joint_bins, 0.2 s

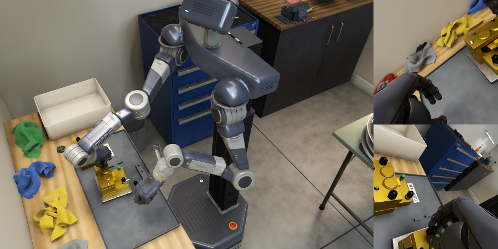R joints -29 75 82 10 -94 -115 157, 518 -66 119, -7 -3 -100, -76 -64 7, 8, tips 14 36 124, 24 61 125, 6 57 126, -10 43 56, -22 42 51. L joints 90 19 -102 122 7 -81 20, 416 189 123, 0 0 -100, -100 0 0, 28, tips 15 -25 124, 23 -68 126, 6 -68 126, -10 -40 66, -22 -39 60. Torso joints 645. Base. Camera 638 915 1272, -34 -62 -71, -88 48 0

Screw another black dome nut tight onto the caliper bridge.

115 126 124 148 125 131 109 24 125 120 130 129 135 130 127 131 129 128 128 128 128 128 128 128 128 128 128 128 128 128 75 128 128 128 128 128 128 128 128 128 128 128 128 128 128 128 128 128 128 128
